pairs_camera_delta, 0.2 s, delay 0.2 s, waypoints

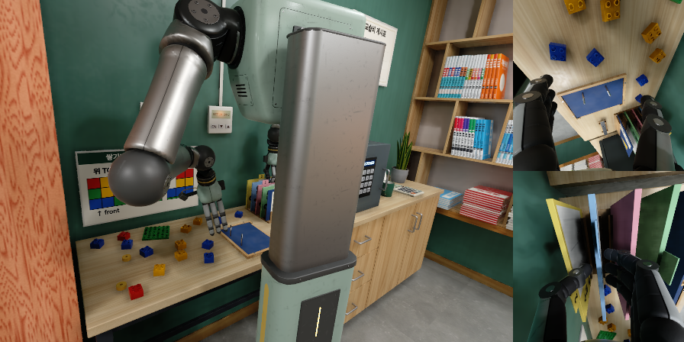R 74 48 1323, -7 96 26, 58 25 -77, 18, tips 0 -19 145, 23 17 146, 0 17 146, -23 17 146. L -150 153 919, 5 83 56, -35 -51 79, 126, tips 0 76 145, 23 -74 147, 0 -74 147, -23 -74 147. Base. Camera 534, 7 -96 -26

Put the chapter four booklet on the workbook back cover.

R: position x=+0 y=+0 z=+0 rotation rx=-0.7 ry=+0.0 rz=+0.3 grip=-12 thumb thumb_x=+0 thumb_y=+7 thumb_z=+0 index index_x=+0 index_y=-6 index_z=+0 middle middle_x=+0 middle_y=-6 middle_z=+0 ring ring_x=+0 ring_y=-6 ring_z=+0 | L: position x=+1 y=+0 z=+0 rotation rx=+0.3 ry=+0.3 rz=+0.2 | base forward=+1 left=+1 turn_left=+0.0
